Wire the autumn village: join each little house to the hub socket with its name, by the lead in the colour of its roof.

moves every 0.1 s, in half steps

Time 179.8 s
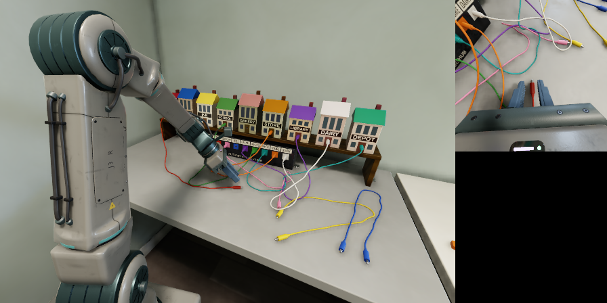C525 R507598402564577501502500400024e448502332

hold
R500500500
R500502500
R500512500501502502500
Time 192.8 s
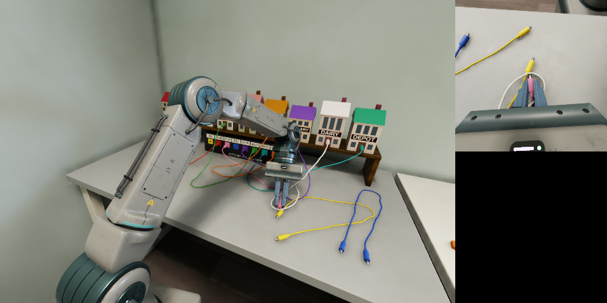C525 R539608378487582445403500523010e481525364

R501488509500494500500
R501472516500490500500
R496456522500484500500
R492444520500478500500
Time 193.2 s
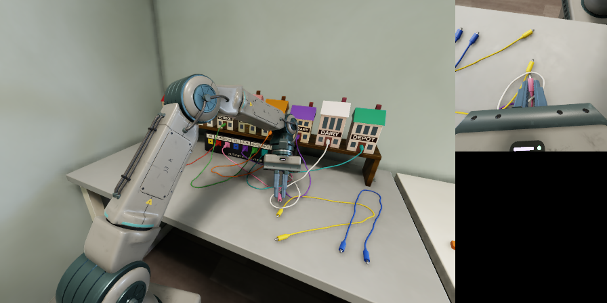C525 R539601382492582444401500514010e479524363

R487440519500474500500
R484440519500474500500
R482442520500472500500
R480446521500470500500
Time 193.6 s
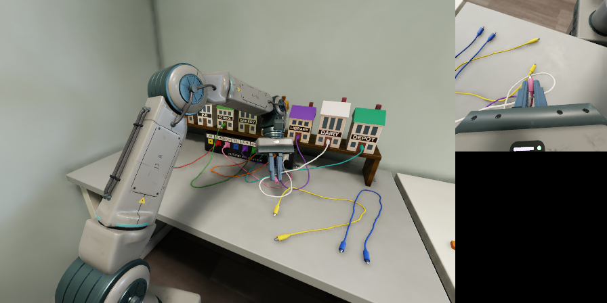C525 R535588386504583444400500493010e473519360

R478450525498468501500
R478454528498468501500
R476456529500466500500
R476460532500464500500
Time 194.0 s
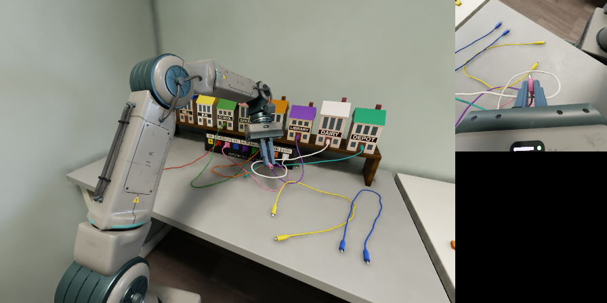C525 R530578392518582446405500468010e466515357

R476464536500462500500
R477470538500462500500
R477474538500462500500
R479476539500462500500
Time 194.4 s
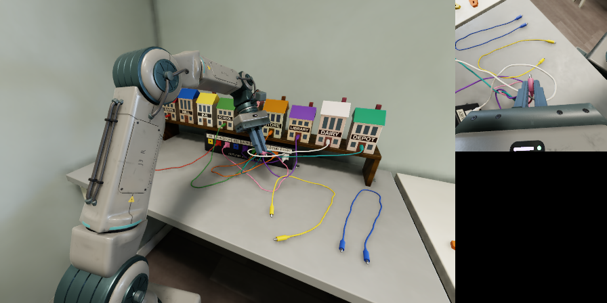C525 R525572400533582453418500442010e461512354

R479480544501460502500
R479484544501460502500
R481486543500462500500
R483488541500462500500
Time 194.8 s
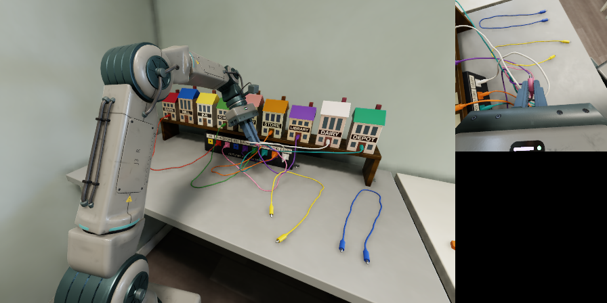C525 R521568410545582465439500421010e458510351

R483492541500460500500
R483496541500460500500
R487496541500462500500
R487496541501462502500
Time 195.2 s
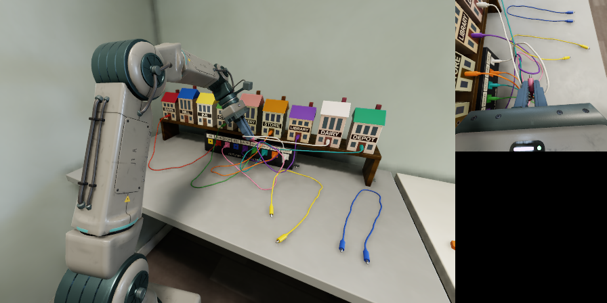C525 R518567419553582479464499407010e455509349

R486498539501460502500
R487500538501460502500
R487502538501460502500
R489502537502462499500
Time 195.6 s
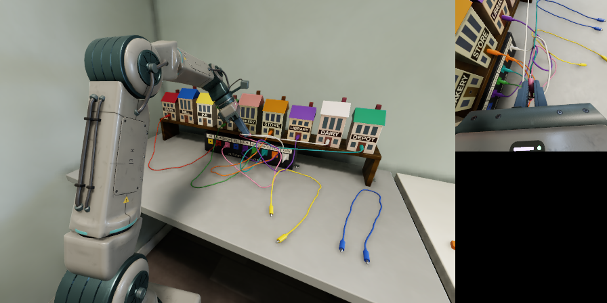C525 R516567427556583496493500400010e454508347

R488502535502462499500
R488504535501460502500
R491504533501460502500
R495504531500460500500
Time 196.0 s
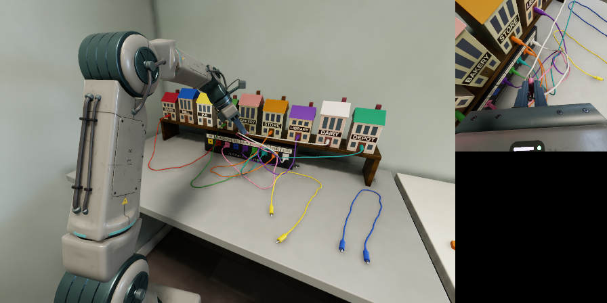C525 R514568434555582513523500403010e454506344

R495504531500460500500
R495506528501462502500
R497506527501462502500
R497504527500460500500
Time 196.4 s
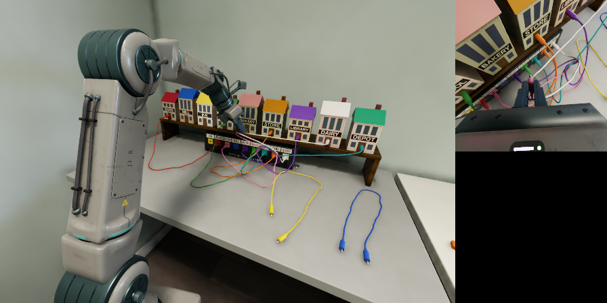C525 R513569440550582527547500412010e456506342

R497504527500460500500e520498491
R497506524501462502500
R499506523501462502500
R499506523500460500500
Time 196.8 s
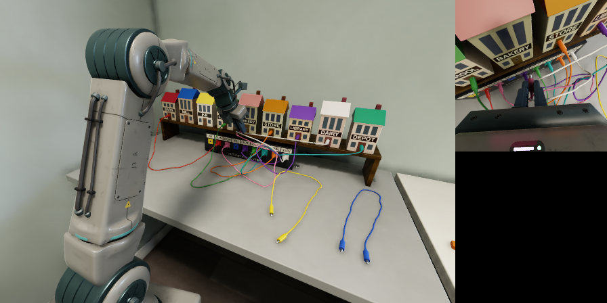C525 R513570445539582541573500432010e460505340

R500506522500460500500
R499506520501462502500
R503504518501468502500
R506504513500476500500
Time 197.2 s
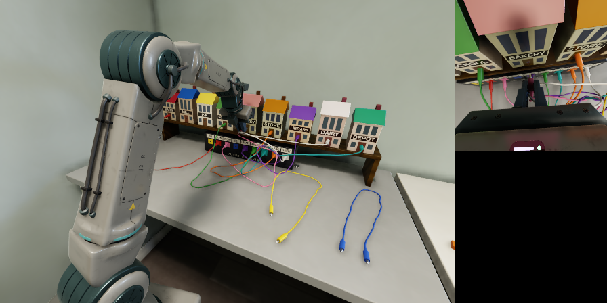C525 R513571450526582550588501453010e465506340

R504504509500486500500
hold
hold
R502500499
R504500499
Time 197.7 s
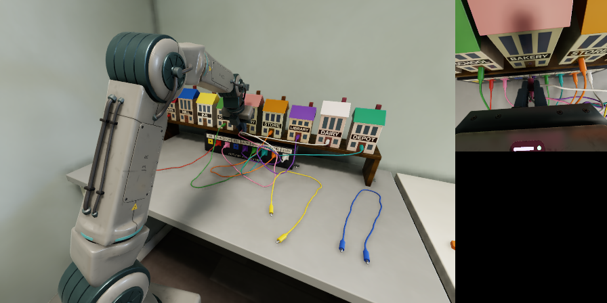C525 R514572450524582551590501456010e467507340

R510500510
R513500522498500501500
R512502524
R507500520
